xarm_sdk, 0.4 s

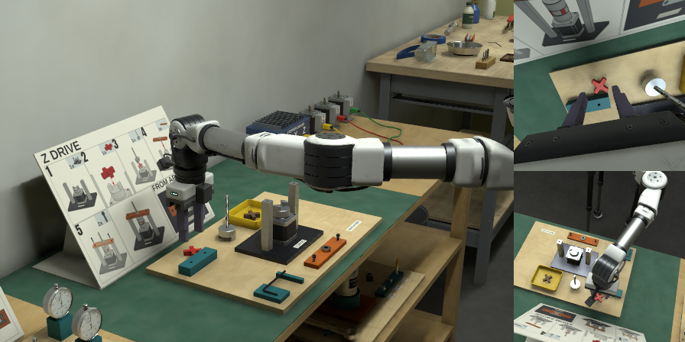R 899 119 71, 1 0 -100, 1 -100 0, 46. Base. Camera 24 1317 761, 48 -81 -35, -86 -51 0
arm.set_servo_cartesian([898.7, 118.9, 71.2, 179.7, -0.5, 0.3])
arm.set_gripper_position(354)
base.move(0.0, 0.0, 0.0)

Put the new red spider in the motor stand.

arm.set_servo_cartesian([898.6, 119.7, 62.9, 179.7, -0.4, -0.3])
base.move(-0.1, 0.0, 0.0)
